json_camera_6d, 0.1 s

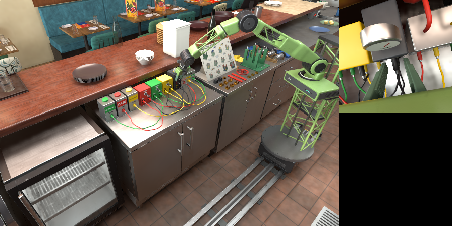R 71 -275 1874, -24 55 80, 76 -41 51, 40. Base. Camera 1913, -1 -79 -61
{"arm": {"position": [0.071, -0.275, 1.874], "rotation": [-0.603, -0.732, 0.318, 0.760, -0.406, 0.507], "gripper": 0.040}, "base": [0.000, 0.000, 0.000]}

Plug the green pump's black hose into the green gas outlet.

{"arm": {"position": [0.072, -0.277, 1.871], "rotation": [-0.603, -0.731, 0.319, 0.760, -0.406, 0.507], "gripper": 0.040}, "base": [0.000, 0.000, 0.000]}
